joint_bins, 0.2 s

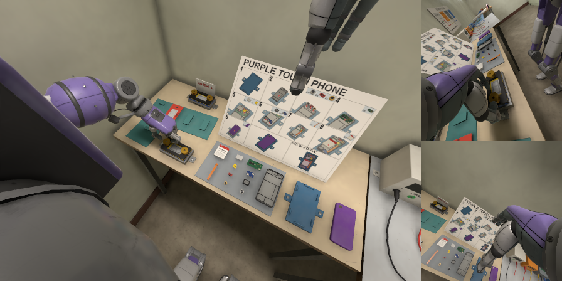R joints 126 19 -78 121 -98 103 -80, 355 32 458, 0 0 -100, 100 0 0, 96, tips 15 -12 123, 21 106 124, 4 106 125, -13 107 122. L joints 14 65 -21 88 104 -63 -87, 331 358 47, 0 0 -100, -21 98 0, 21, tips 17 -22 106, 17 -72 108, 6 -44 74, -10 -41 66. Torso joints 516. Base. Head 30 56. Camera 92 35 599, 48 28 -83, 50 -87 0

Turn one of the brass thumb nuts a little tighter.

128 128 128 128 128 128 128 255 128 128 128 128 128 128 128 128 128 128 128 128 98 146 132 157 124 188 189 55 128 128 128 128 128 128 128 128 128 128 128 128 128 128 128 128 128 128
